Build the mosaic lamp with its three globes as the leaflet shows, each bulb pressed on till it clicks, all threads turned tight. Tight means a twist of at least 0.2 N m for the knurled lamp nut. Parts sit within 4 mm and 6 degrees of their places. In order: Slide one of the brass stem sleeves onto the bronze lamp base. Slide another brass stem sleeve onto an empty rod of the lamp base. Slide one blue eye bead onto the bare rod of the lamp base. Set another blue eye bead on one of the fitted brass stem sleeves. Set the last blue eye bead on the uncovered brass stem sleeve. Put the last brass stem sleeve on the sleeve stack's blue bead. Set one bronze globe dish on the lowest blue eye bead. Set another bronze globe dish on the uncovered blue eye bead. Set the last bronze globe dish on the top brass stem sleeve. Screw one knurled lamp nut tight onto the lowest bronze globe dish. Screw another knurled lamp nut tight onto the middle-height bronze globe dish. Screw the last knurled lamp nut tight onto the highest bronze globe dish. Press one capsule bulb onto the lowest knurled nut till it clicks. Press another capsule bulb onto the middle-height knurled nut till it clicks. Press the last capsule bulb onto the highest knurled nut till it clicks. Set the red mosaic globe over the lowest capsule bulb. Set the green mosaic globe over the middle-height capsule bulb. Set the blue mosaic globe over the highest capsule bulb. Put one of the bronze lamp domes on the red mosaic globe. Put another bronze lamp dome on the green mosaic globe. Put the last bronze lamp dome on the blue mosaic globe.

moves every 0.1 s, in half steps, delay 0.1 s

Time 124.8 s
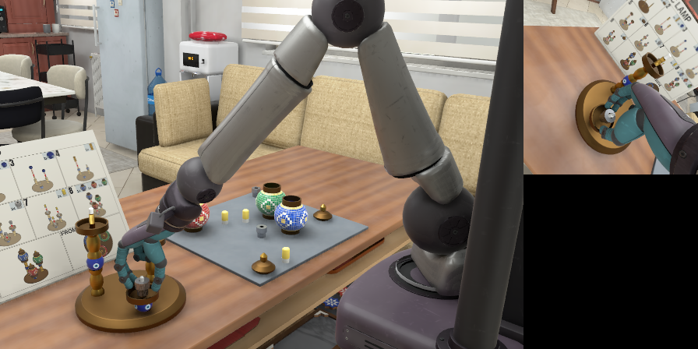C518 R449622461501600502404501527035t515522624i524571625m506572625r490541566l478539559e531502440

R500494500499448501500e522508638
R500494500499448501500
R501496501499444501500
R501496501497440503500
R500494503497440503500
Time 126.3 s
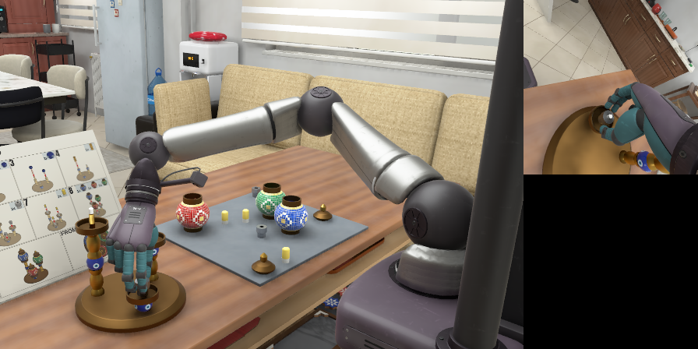C518 R449621462499600500501500400031t515524624i524569625m506570625r490541566l478539559e531553516

R503500497500446497500t500504500i500496500m500496500
Ri500496500m500496500
Rt500499500i500496500
Ri500496500m500496500
Ri500495500m500496500
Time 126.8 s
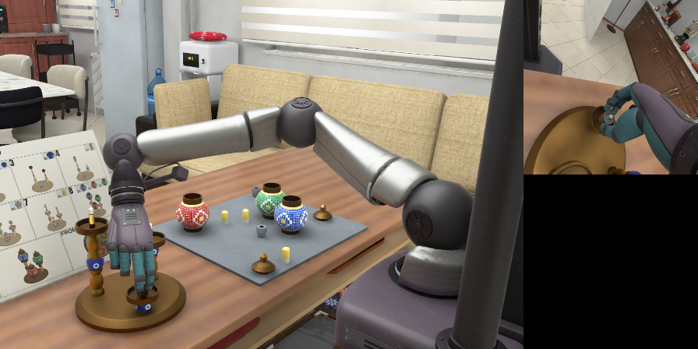C518 R449621462500600499532500405023t515526624i524564625m506565625r490541566l478539559e521557511

Ri499500500m500496500
Rt500503500i499499500m500500499
R501500501500510500500t501511498i499496499m500497499r500500498l501500498
R503500500500532500500t501517495i499492497m500494497r500500497
R503500500501562501500t501516496i499492497l501501497e553482532
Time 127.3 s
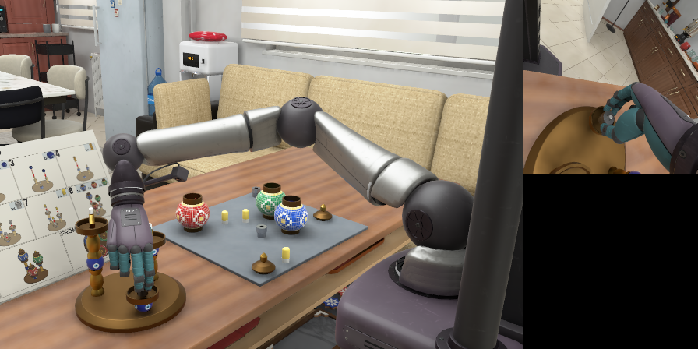C518 R449621461500600500531500405021t515526624i524562626m506563625r490541566l478539559e521557511

R503498500501594501500i498491497m499492497r500500497
R503498500500618500500t502512497i499493498m499493498r500500497l501500498
R503498500499632501500t502514497i499492498l500500498
R503500500499636501500t502516496m500492497r500500497l500500498
R503500500499634501500t502518495i498491497m500491496l500500498
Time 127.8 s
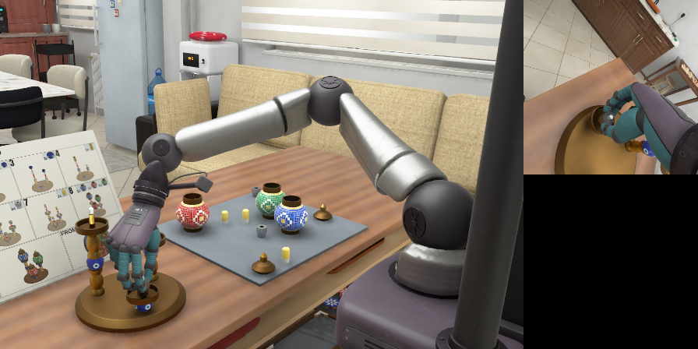C518 R449621461501600501458501409019t514528624i524561625m506562625r490541561l479540555e535547516

R503502500499628501500r500501497l500501498
R504500501500610503500t504518495l500501498
R504500501500592503500r500501498l500501498
R506500503500580503500
R506500503501572501500r499501498l500501499e467416327
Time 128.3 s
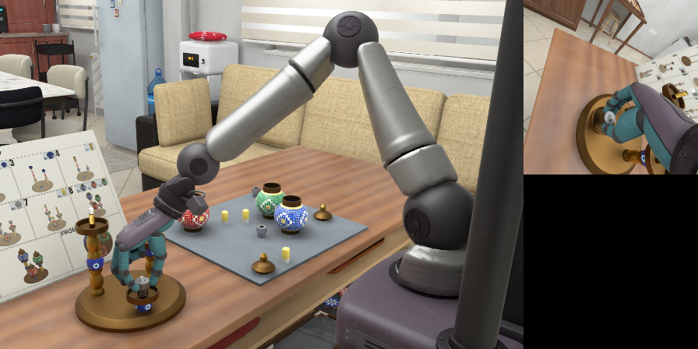C518 R449621461501600500407501462018t513528624i524560625m507562624r490541558l479541552e540515494

R506500503501566501500
R506498503500560500500
R506498503500556500500
R504498501500554500500
R504498501503554500500
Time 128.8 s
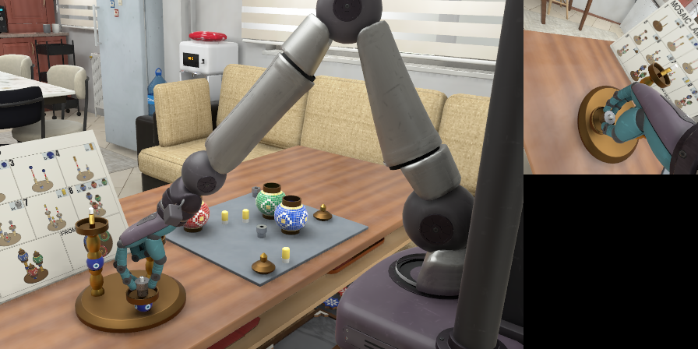C518 R449621461500600499401500512018t515529624i524561625m507563625r490542556l478542551e534502461

R504498501503558500500e482506355
R504498501503566500500
R504498501503570500500e487520381
R504498501503578500500
R504498501503598500500
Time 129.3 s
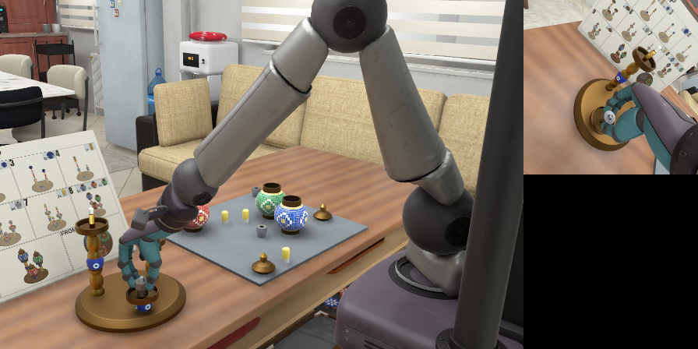C518 R449621461500600499416500554018t515529624i524561625m507563625r490542556l478542551e530503433

R504498501503618497500
R504498501503632497500
R506498500501636499500t501515495i498491497m499492497r500501500
R504498499501638499500t501517495m499491497
R506498497501634499500
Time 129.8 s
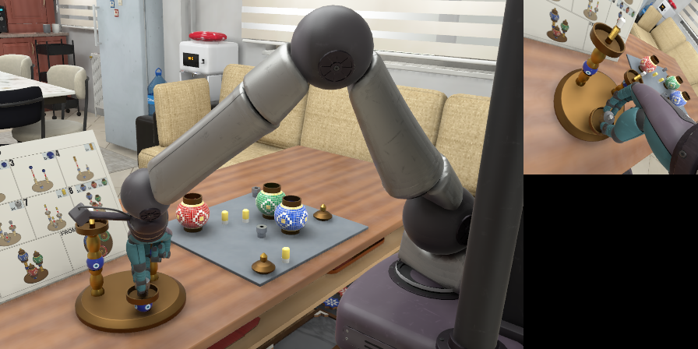C518 R449621462500600499476500597018t516528624i524561625m506562624r490542556l478542551e523513415

R506498497501618499500m500492497
R506498497500592500500t500513497i499494499m500494498
R504498496499556499500t500504499i500498499m500498499
R504498499499522499500t500499500i500501500m500501500
R503500497499482499500t500497500i500503500m500503500
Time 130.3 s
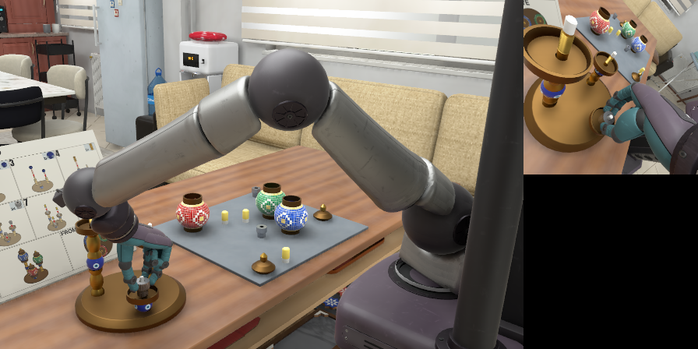C518 R449621462500600500553500585019t516527624i524561625m506562625r490543556l478542551e511525413

R504500499500448500500t500495500i500506500m500506500
R503498500500412500500t499493500i500510500m500508500r500500503l500500503
R503498500500386500500t499496500r500499504l501498505
R503498500500370500500t499499500i500504500r500498507l501497504
R503498497500362500500l501498504
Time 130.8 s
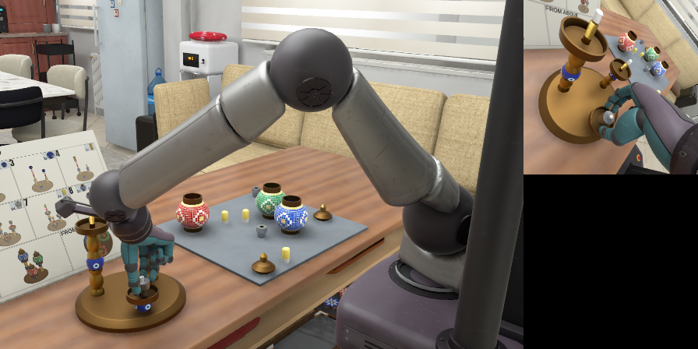C518 R449621462500600500506500600036t516521624i524572625m506571625r490542560l478541555e517519412

R503498497500360500500r500500503l500500503
R503498497500364500500r500500502l500500503
R504498496500382503500r500500502
R503498497500400503500
R503498497500414503500r500499501
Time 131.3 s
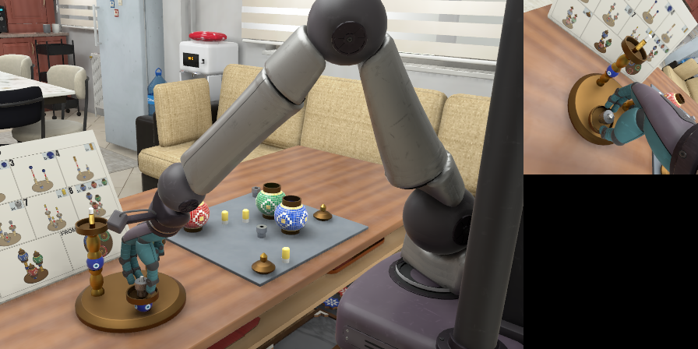C518 R449622462501600500424501565035t515522624i524572625m506571625r490541565l478539559e528506423

R503498500499424501500r500499501
R503496500499434501500
R501494501499440501500
R500494500500444503500e522502638
R501494501500446503500
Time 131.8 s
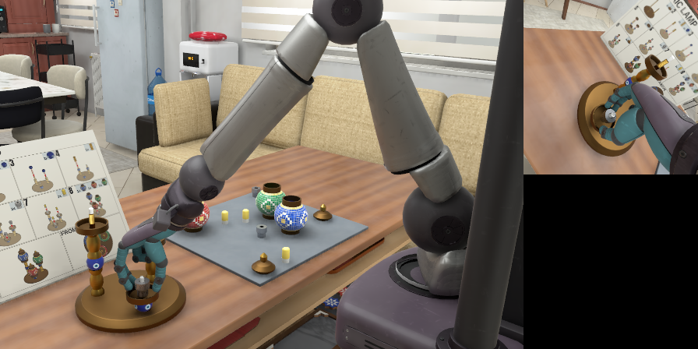C518 R450622461501600500402501520035t515522624i524572625m506571625r490540566l479539559e532502448

R501496501499446501500e528524652
R501496501499442501500
R500494500497438503500e536560673
R500492500497434503500
R499492501497430503500e536600668
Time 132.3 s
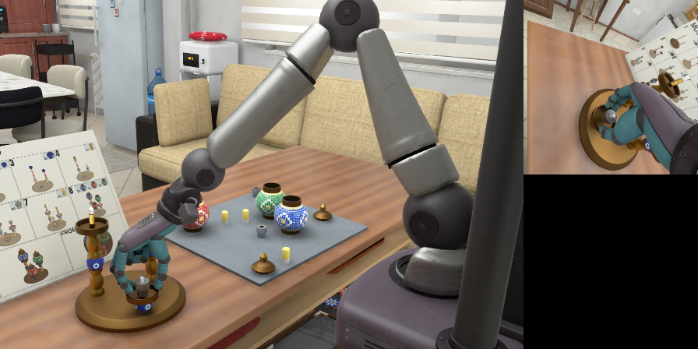C518 R450622461501600501402501479035t515522624i524572625m506571625r490540566l479539559e537507479

R500494503497414500500e529636672
R500494503497396500500
R501494504497380500500
R501496504497368503500
R503498503497362500500
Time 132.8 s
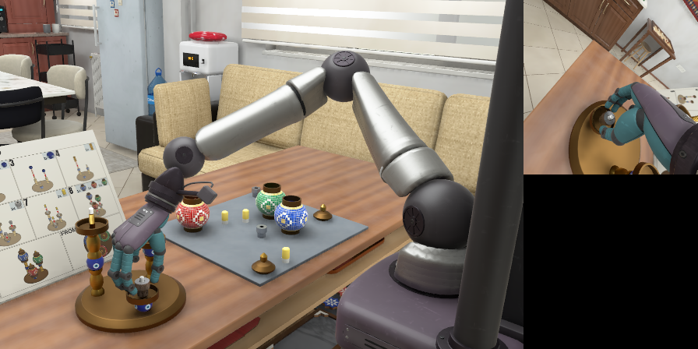C518 R449621461501600501431501428035t515522624i524572625m506571625r490540566l479539559e541534512

R503500500497362500500t500504500i500496500m500497500
R504502499499376499500t500505500i500495500m500495500
R503502497499396499500t500505500i500495500
R503502497500430497500t500505500i500495500m500495500e440534467
Rt500504500i500495500m500495500
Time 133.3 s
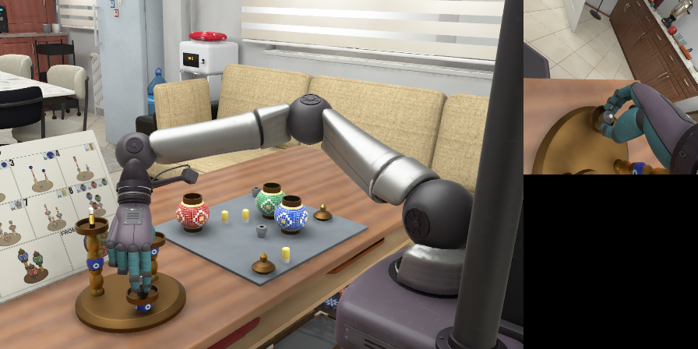C518 R449621462499600500514500401026t515526624i524567625m506567625r490540566l479539559e525556514

Rt499500500i500495500m500495500
Ri499494500m500500501
Rt500506498i499497499m500498499
Rt501515496i499496498m500495498r500501498l500500498
R503500500500508500500t501517496i499495498m500494497r500500497l501500497
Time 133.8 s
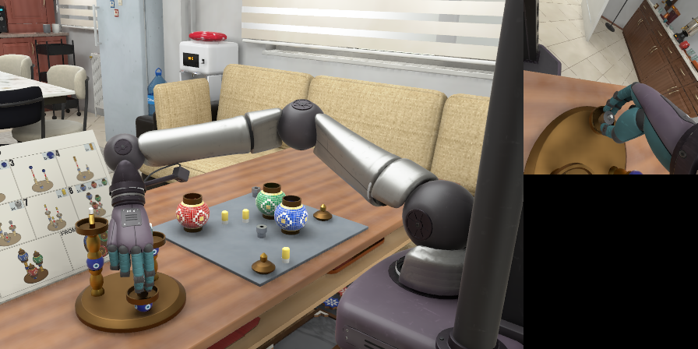C518 R449621461500600500530500405021t515527625i524562626m506564626r490540566l479539559e521559511

R501500499500530500500t501514496
R503498497500560500500i499494498r500500497l501501497
R501498499500594500500r500500497
R503498500501620501500l500500498e594434532
R503498500500634503500r500500497l500500498
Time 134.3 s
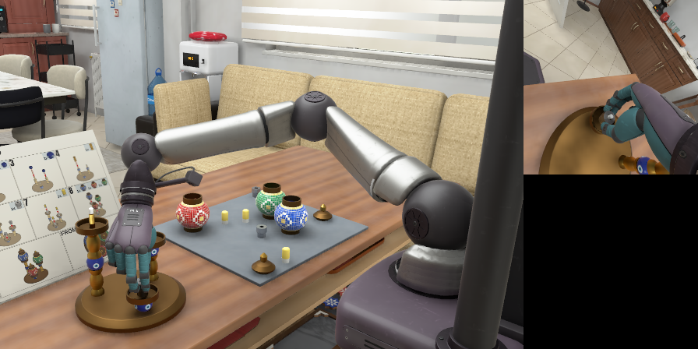C518 R449621461501600501493501400019t515529624i524562625m507563625r490540561l479540555e528555515

R503498500499636501500t501513497l500500498
R501500499499634501500t502515496i499494498m499493497r500501497l500501498
R501500499499626501500t502517495i499493498m499492497l500501498
R503500500500606503500t503519495m499491497r500501498
R504498501499588504500l500501499
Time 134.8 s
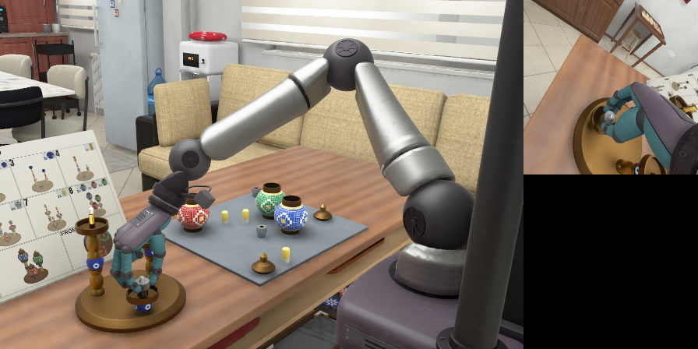C518 R449622461502600501420502440018t514529624i524561625m506563625r490541558l478541552e541528508

R503498503500574503500r500501499
R503500503501568501500i498493498
R501500501501564501500
R501498501501558501500m500490496r499501499
R503498503501554501500
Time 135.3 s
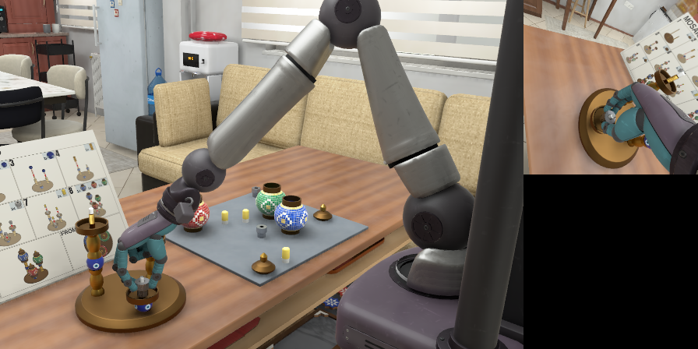C518 R449622461500600500400500496018t515530624i524562625m506564625r490542556l478542551e536505474

R503498503501552501500e476486352
R503498503503552500500
R503498503501556499500e480506362
R503498500501564499500e482514366
R501498501503572500500
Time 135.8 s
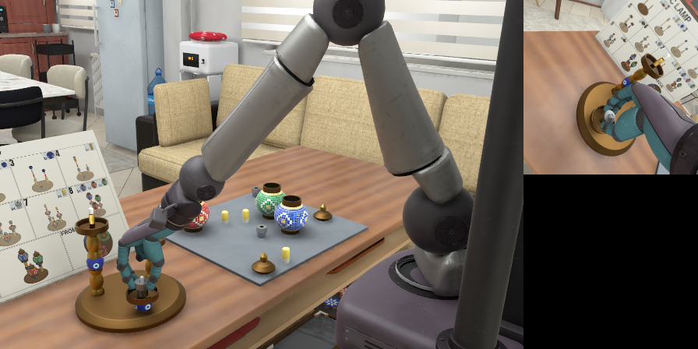C518 R449622461500600499406500534018t516530624i524562625m506564625r490542556l478542551e531502444

R501498501503578500500e484528384
R503498503504596499500
R503498503504616499500
R504498501503630500500e456558419
R504498501503636500500
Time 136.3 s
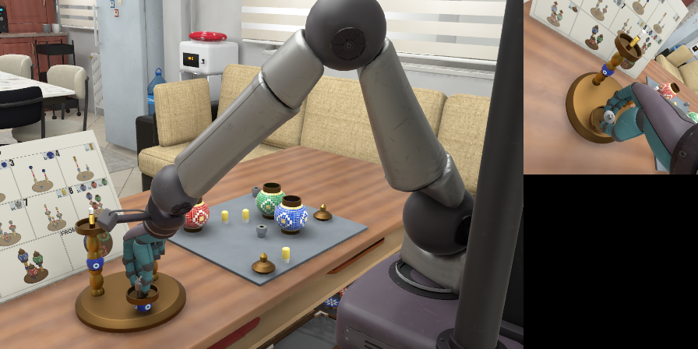C518 R449622461500600499447501585018t517530625i524562625m506563625r490542556l478542551e528508421

R504498501501638499500
R506498500501638499500
R504500499500622497500
R504500499500600497500t500515495i499494498m500494497
R504498499499564499500t500506498i500498499m500498499
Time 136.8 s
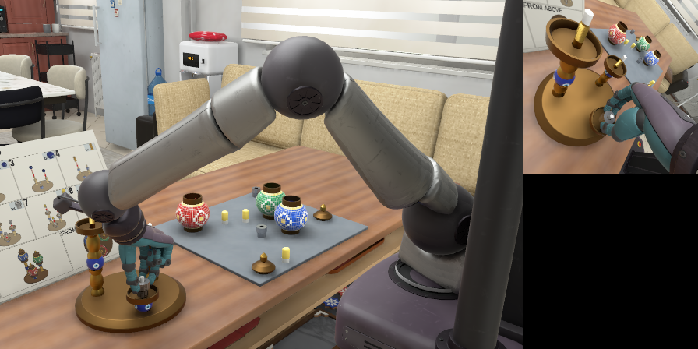C518 R449622462499600500537500593018t517529625i524562625m506563625r490542556l478542551e515521412

R504498499499530499500t500499500i500501500m500501500
R504498499499490499500t500497500i500503500m500503500
R504500499499456499500t500496500i500505500m500505500
R503500500500418500500t499493500i500509500m500507500r500498503l500500502
R503498500500390500500i500507500r500498506l500499504
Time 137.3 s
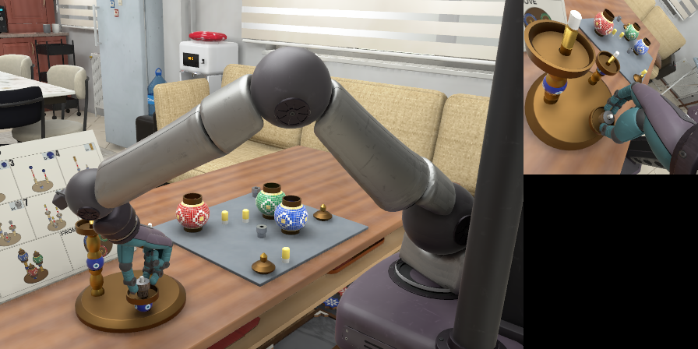C518 R449622462500600500542500591026t516525625i524566625m507567625r490542556l478542551e512525413

R501498499500372500500t499498500i500504500r500498506l501497505
R503498497500362500500r500500503l501498505
R503498497500360500500r500500502l500500503
R504498496501360501500r500500502l500500503
R504498496500376503500
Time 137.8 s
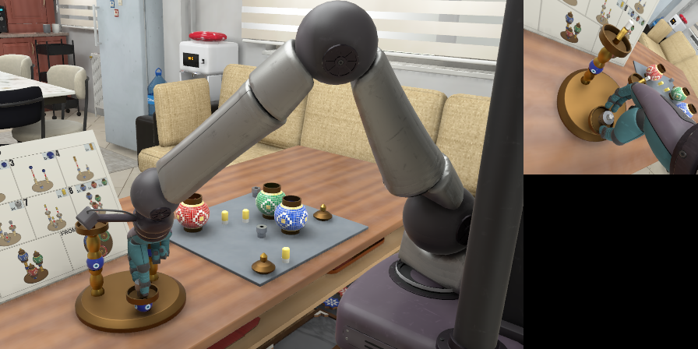C518 R449622462501600500454501589035t515522625i524571625m507571625r490540563l478540557e525511416

R504498496499396501500r500500502
R503498497499410501500r500500502l501500501
R501498499499422501500
R500496500500432503500
R500494500500440503500
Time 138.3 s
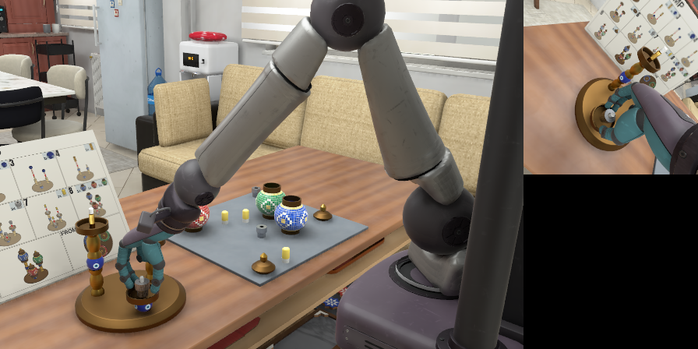C518 R450622461501600500408501538034t515522625i524571625m507571625r490540565l479539560e530503436

R500494500500444503500
R501494501499446501500e524508645
R501494501499448501500
R500496500499444501500
R500496500499438501500
